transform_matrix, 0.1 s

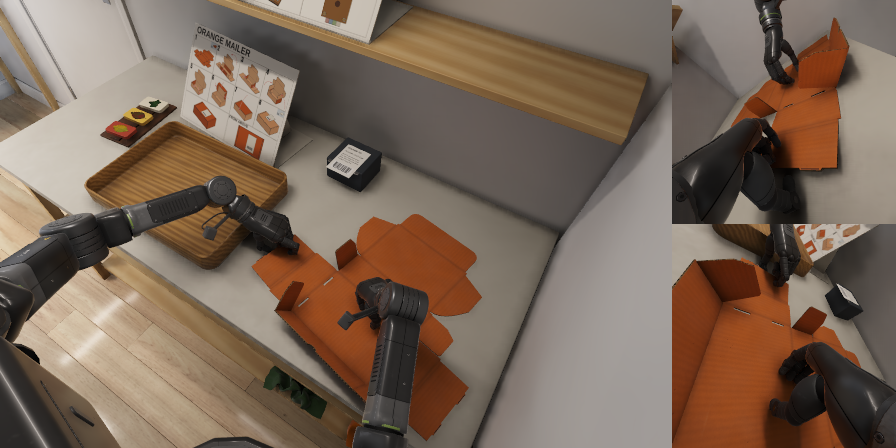R 552 -17 19, -3 -7 -100, 47 88 -7, 37, tips 15 21 124, 21 73 125, 3 72 125, -12 73 122, -28 75 109. L 536 261 3, 9 -19 -98, -43 88 -21, 29, tips 16 -17 107, 16 -78 107, 7 -43 74, -10 -40 66, -22 -39 60. Base. Camera 180 -251 894, 46 42 -78, 68 -73 1
right matrix: -0.882 0.470 -0.030 0.552 0.471 0.880 -0.065 -0.017 -0.004 -0.072 -0.997 0.019; gripper: 0.037; thumb: 0.015 0.021 0.124; index: 0.021 0.073 0.125; middle: 0.003 0.072 0.125; ring: -0.012 0.073 0.122; little: -0.028 0.075 0.109
left matrix: -0.900 -0.426 0.093 0.536 -0.436 0.879 -0.191 0.261 0.000 -0.213 -0.977 0.003; gripper: 0.029; thumb: 0.016 -0.017 0.107; index: 0.016 -0.078 0.107; middle: 0.007 -0.043 0.074; ring: -0.010 -0.040 0.066; little: -0.022 -0.039 0.060
base: 0.000 0.000 0.000

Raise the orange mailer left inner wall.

right matrix: -0.883 0.465 -0.057 0.546 0.469 0.877 -0.108 -0.021 0.000 -0.122 -0.992 -0.001; gripper: 0.042; index: 0.022 0.082 0.127; middle: 0.003 0.073 0.125
left matrix: -0.900 -0.426 0.093 0.540 -0.436 0.879 -0.191 0.249 0.000 -0.212 -0.977 0.003; thumb: 0.016 -0.016 0.106; little: -0.021 -0.039 0.060
